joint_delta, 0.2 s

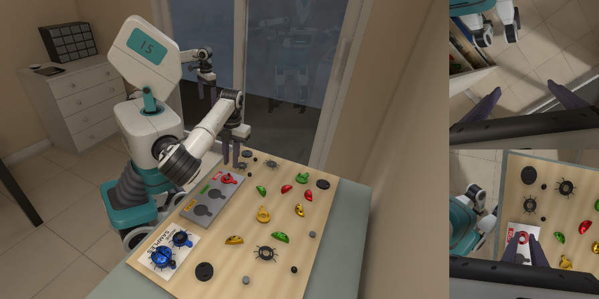R joints 29 125 7 128 -41 98 6, 233 -341 93, 0 0 -100, 47 -88 0, 27. L joints 126 40 -99 93 -62 103 -126, 440 200 89, 0 0 -100, 0 100 0, 128. Torso joints 103. Base. Camera -180 -940 672, 44 68 -58, 84 -54 -1

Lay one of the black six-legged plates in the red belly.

R349548589445506439463536 L500500500499501501499500 B500500500
